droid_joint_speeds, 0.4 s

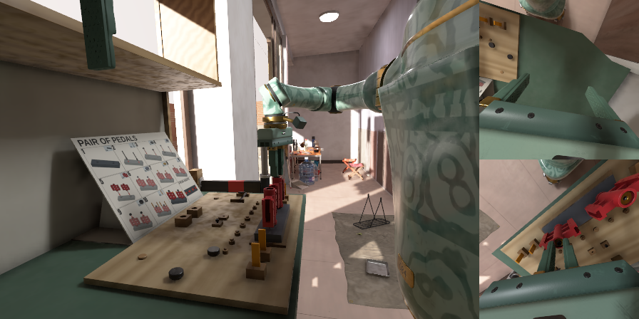R joints 103 76 -90 133 128 -111 119, 371 -313 945, 0 0 -100, 43 90 0, 16. L joints 137 51 -99 101 164 -131 99, 460 268 1141, 0 0 -100, 0 100 0, 110. Torso joints 265. Base. Camera 299 397 1078, 24 -96 -13, -97 -24 -5

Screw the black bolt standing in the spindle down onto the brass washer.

[-0.10, 0.01, 0.11, 0.01, -0.01, -0.02, -2.02, 0.85, -0.01, 0.00, 0.00, 0.00, -0.01, 0.00, 0.00, 0.00, 0.002, 0.000, 0.000, 0.000]
